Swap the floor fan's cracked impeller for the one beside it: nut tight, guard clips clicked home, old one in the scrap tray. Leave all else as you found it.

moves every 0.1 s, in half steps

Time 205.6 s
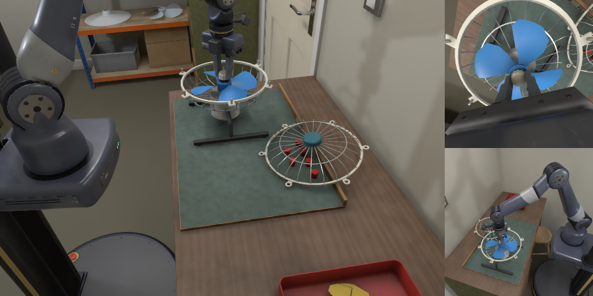C539 R498617481500600499578500437029e439512440

R499500498502528499500
hold
hold
R499500498500500500511
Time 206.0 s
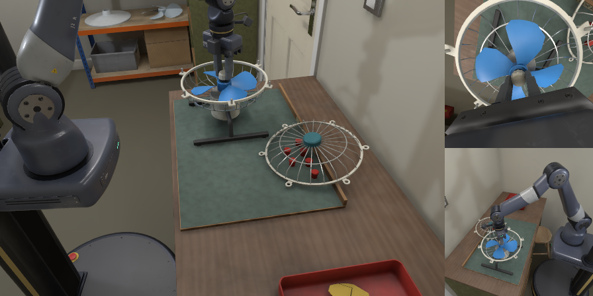C539 R498617481500600500573500431029e439512440

hold
hold
hold
R498498497502496499500
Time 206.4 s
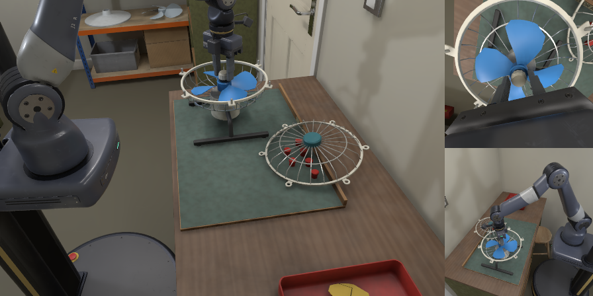C539 R498617481500600499573500432040e439512440

R498496497502484499500
R499496498500464500500
R499496498500434500500
R499498498500408500500
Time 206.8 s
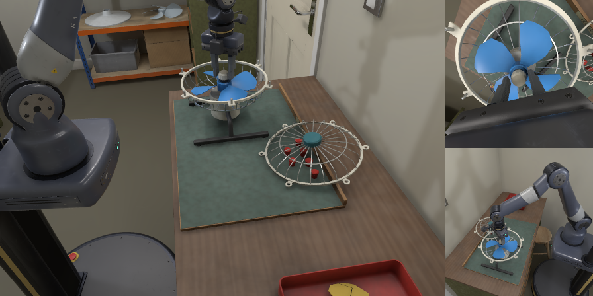C539 R498617481500600500593500462040e439512440

R499498498500396500500
R499500498500394500500
R499500498502394499500
R498498497502394499500
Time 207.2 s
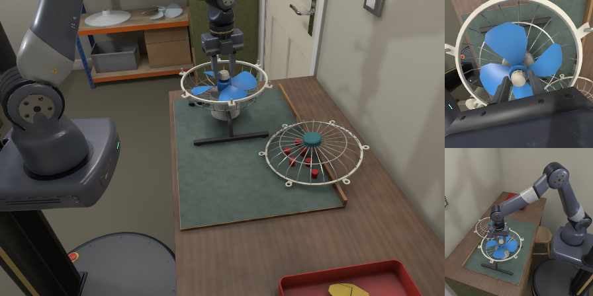C539 R498617481500600500592500539040e439512440

R498498497499394498500
R499498498499394498500
R499498498500392500500
R499498498500394500500
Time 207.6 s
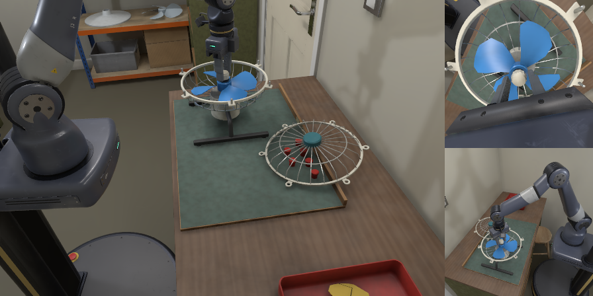C539 R498617481500600500536500593040e439512440

R499498498500394500500
R497498499500394500500
R498498497500394500500
R498500497500392500500
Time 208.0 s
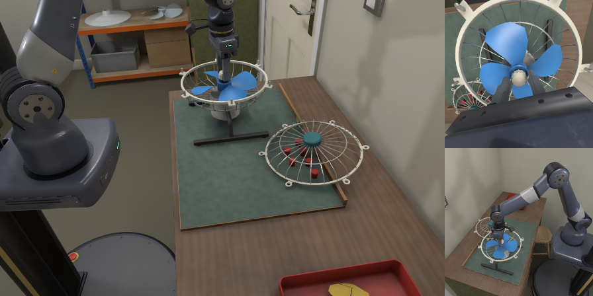C539 R498617481500600500459500591040e439512440

R499500498500394500500
R499498498499394498500
R499498498501394497500
R498498497500394500500
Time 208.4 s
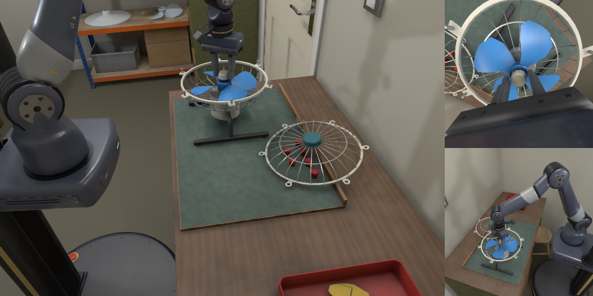C539 R498617481500600500406500535040e439512440

R498498497500394500500
R499498498500394500500
R499498498500394500500
R499500498500394500500
